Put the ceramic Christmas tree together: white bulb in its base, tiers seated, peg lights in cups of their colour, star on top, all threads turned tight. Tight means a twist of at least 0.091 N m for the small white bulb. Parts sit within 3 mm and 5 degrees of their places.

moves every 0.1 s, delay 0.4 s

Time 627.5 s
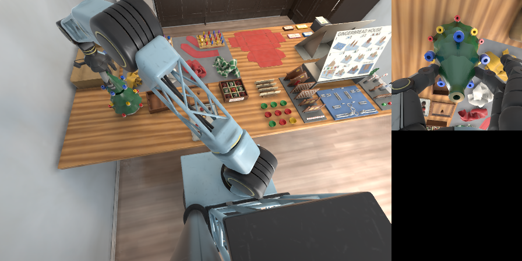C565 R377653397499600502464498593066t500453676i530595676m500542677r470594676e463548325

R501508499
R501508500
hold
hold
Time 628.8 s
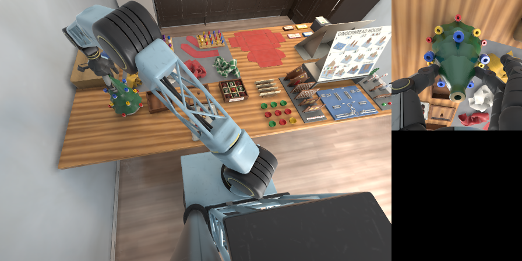C565 R377660397500600501464499593069t500452676i530595676m500545678r470594676e461551327

Rt500491500i500515492m500509500r500516491
R500492500t500489500i500517491m500513500r500520489
R500480500t500494500i500516490m500508500r500517490
R500465500t500497500i500515490r500515490
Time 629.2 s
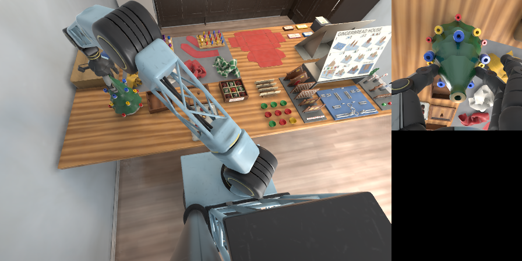C565 R377660397500600501464499593071t500451675i530596675m500546677r470596675e461551327

R500454499t500499500i500513490r500510492
R500452500r500508493
R501459500i500504496
R510471502499499499500i500504496r500503498
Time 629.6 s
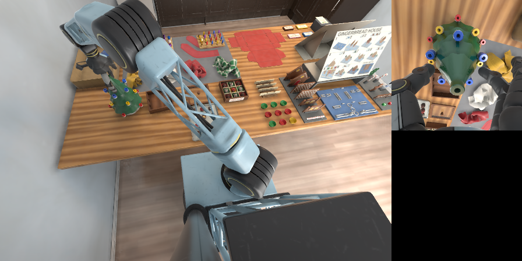C565 R377653397500600501464499593091t500442676i530615665m500557678r470616664e462549326

R524481504500496499500
R541490506500494499500i500503497e523474494
R554495508501492499500i500503497
R562502510501491499500
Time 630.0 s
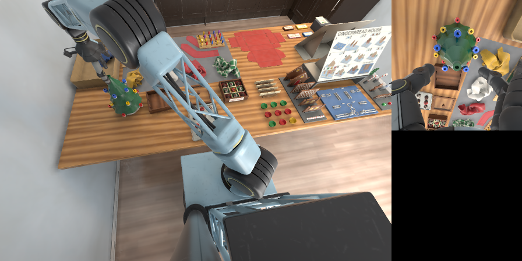C565 R378637397500600501464499593092t500442676i530621661m500557678r470624657e466544324

R563507511501490498500i500503497
R564510510501490498500
R562511510501490498500i500503497
R563512510501490498500i500503497
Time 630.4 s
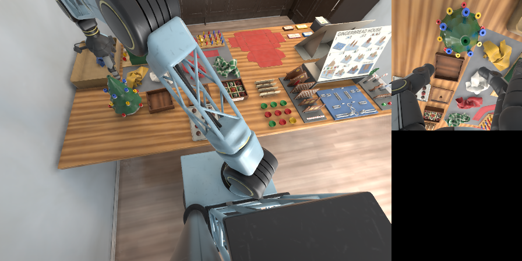C565 R398635400500600502454498589092t500442676i530620661m500557678r470625657e477532322

R563512511501489498500i500506494
R562513510501489498500
R562513510501489498500
R562514510501489498500
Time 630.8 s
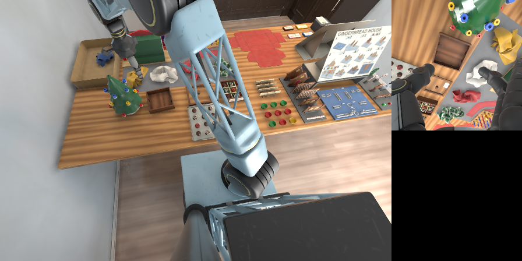C565 R423639405502600504442498581092t500442676i530618663m500557678r470625657e491523322

R562514511502489499500
R562515511502490499500
R562514510502490499500
R562515510501491498500
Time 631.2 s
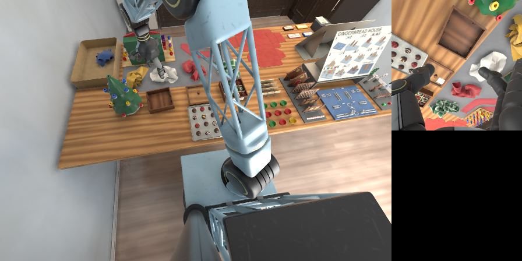C565 R448645409503600506429498571092t500442676i530619662m500557678r470625657e502518322

R561514511501491498500
R557513510501492499500e519497504
R551511509501494499500
R541509506501497499500
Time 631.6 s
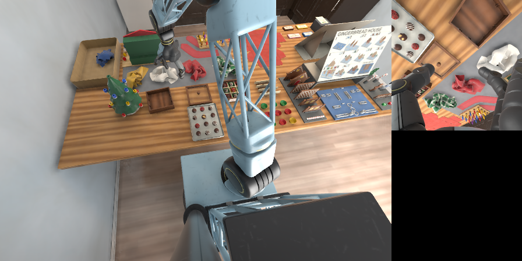C565 R473651413503600509420497560092t500442676i530619662m500557678r470625657e513514323

R529506505
R518504503
R507501502500500500500
hold
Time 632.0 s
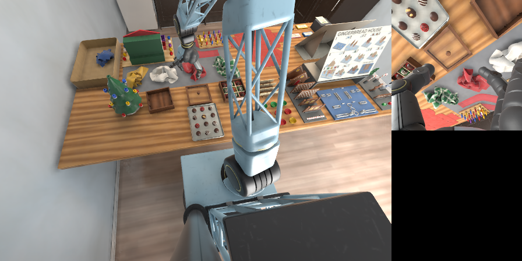C565 R494655417503599510415497552092t500442676i530619662m500557678r470625657e521513325

hold
hold
B503500496
B513500485
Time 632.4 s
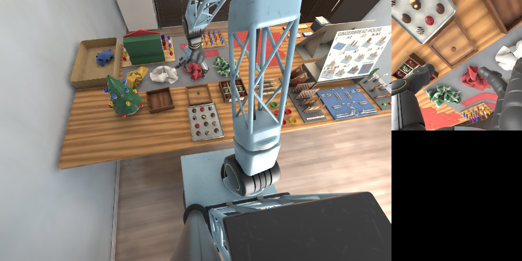C565 R498656417503599510415497552092t500442676i530619662m500557678r470625657e523513326

B527499469
R502502502 B541498452
R503502502 B551497441
B558497435
R501500501 B559497433
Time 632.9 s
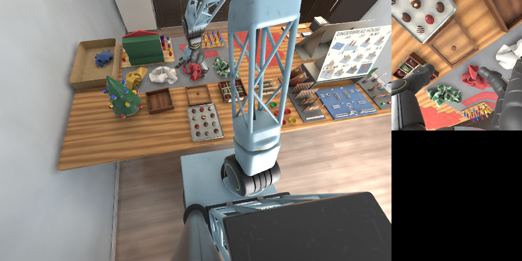C565 R498656418503599511415497552092t500442676i530619662m500557678r470625657e523513326

B557497435
B550497442
B539498454
B525499471
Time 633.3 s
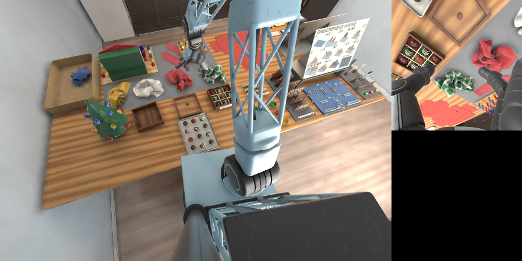C565 R499656418503599510415497552092t500442676i530619662m500557678r470625657e524513329

R499498497 B512499490
R497498497 B508500507
B514500524
B524500541
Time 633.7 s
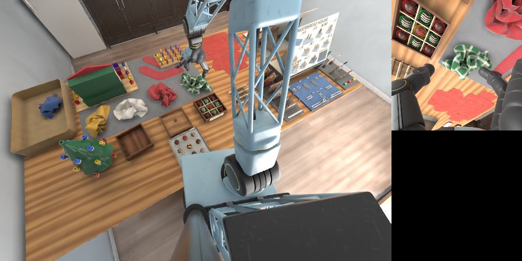C565 R499657417503599510415498552092t500442676i530619662m500557678r470625657e523514326

R499502502 B533501555
R498501500 B539502566
B542502571
R499500500 B542502569
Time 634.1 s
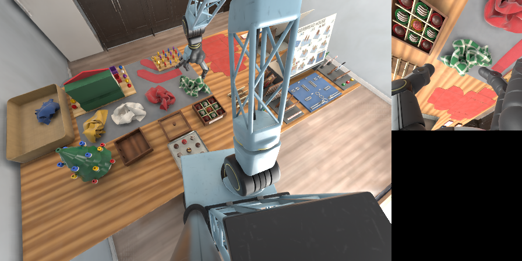C565 R498656417503599510415497552092t500442676i530619662m500557678r470625657e523513326

B539502565
R500499499500499500500 B533502556
B525501543
B515501526
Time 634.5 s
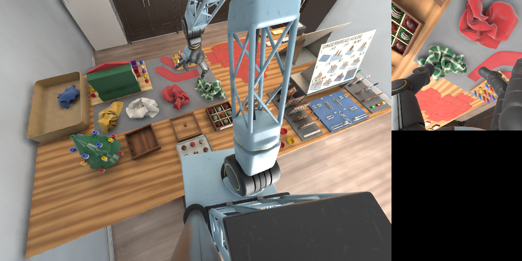C565 R498657417503599510415497552092t500442676i530619662m500557678r470625657e520514327

R503499500
hold
R502499500
hold
